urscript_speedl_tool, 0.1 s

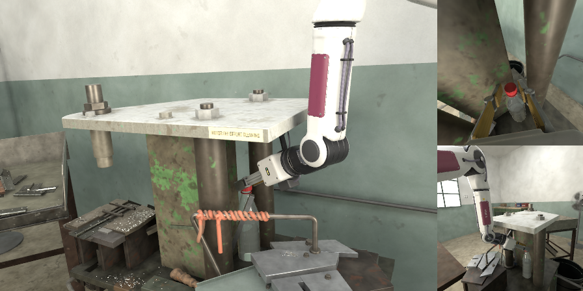R 56 324 853, -50 49 71, 82 0 58, 42. Camera 547, -2 25 97, 100 7 0

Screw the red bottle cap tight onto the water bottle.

speedl(in_tool([0.005, 0.010, 0.005, 0.57, 0.09, -0.34]), a=5)
rq_move(181)
